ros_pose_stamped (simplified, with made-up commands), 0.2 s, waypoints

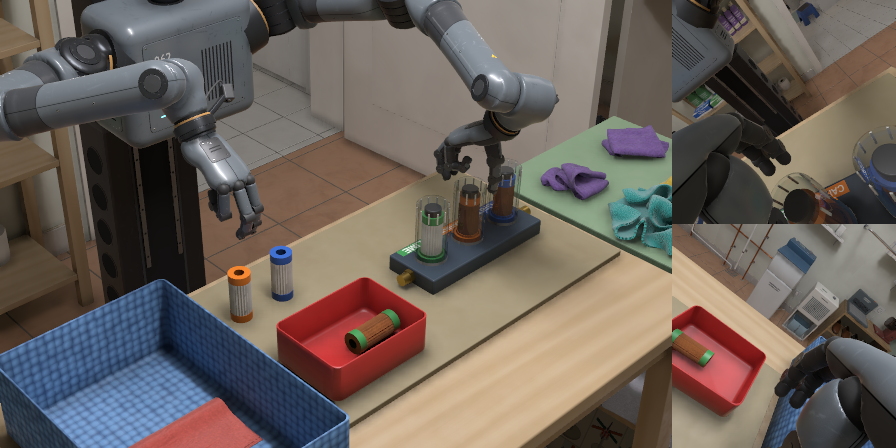R 536 -211 1078, 0 0 -100, 100 0 0, 49, tips 17 14 123, 26 79 125, 6 80 125, -13 40 67. L 593 254 997, -1 0 -100, 98 19 -1, 70, tips 17 -3 124, 27 -90 125, 6 -90 125, -13 -40 66. Base. Camera 1738 -1019 1990, -64 54 -54, 65 76 -1
right_pose: {position: {x: 0.5356, y: -0.2106, z: 1.0777}, orientation: {x: 0.707, y: 0.708, z: 0.001, w: 0.002}}
right_gripper: {position: 0.0488}
right_thumb: {thumb_x: 0.0169, thumb_y: 0.0141, thumb_z: 0.1234}
right_index: {index_x: 0.0265, index_y: 0.0792, index_z: 0.1247}
right_middle: {middle_x: 0.0056, middle_y: 0.0796, middle_z: 0.1251}
right_ring: {ring_x: -0.0131, ring_y: 0.0401, ring_z: 0.0667}
left_pose: {position: {x: 0.5935, y: 0.2542, z: 0.9971}, orientation: {x: -0.635, y: -0.773, z: 0.002, w: 0.002}}
left_gripper: {position: 0.0702}
left_thumb: {thumb_x: 0.0171, thumb_y: -0.0034, thumb_z: 0.1238}
left_index: {index_x: 0.0275, index_y: -0.0898, index_z: 0.1250}
left_middle: {middle_x: 0.0056, middle_y: -0.0903, middle_z: 0.1247}
left_ring: {ring_x: -0.0131, ring_y: -0.0402, ring_z: 0.0663}
base: {forward: 0.0000, left: 0.0000, turn_left: 0.000}

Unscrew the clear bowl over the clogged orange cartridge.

right_pose: {position: {x: 0.5355, y: -0.2106, z: 1.0777}, orientation: {x: 0.707, y: 0.708, z: 0.001, w: 0.002}}
right_thumb: {thumb_x: 0.0168, thumb_y: 0.0143, thumb_z: 0.1234}
right_index: {index_x: 0.0268, index_y: 0.0795, index_z: 0.1247}
right_ring: {ring_x: -0.0132, ring_y: 0.0401, ring_z: 0.0662}
left_pose: {position: {x: 0.5933, y: 0.2538, z: 0.9812}, orientation: {x: -0.632, y: -0.775, z: 0.001, w: 0.002}}
left_gripper: {position: 0.0700}
left_thumb: {thumb_x: 0.0170, thumb_y: -0.0029, thumb_z: 0.1237}
left_index: {index_x: 0.0272, index_y: -0.0896, index_z: 0.1250}
left_middle: {middle_x: 0.0056, middle_y: -0.0908, middle_z: 0.1248}
left_ring: {ring_x: -0.0133, ring_y: -0.0402, ring_z: 0.0664}
base: {forward: -0.0001, left: 0.0000, turn_left: 0.000}
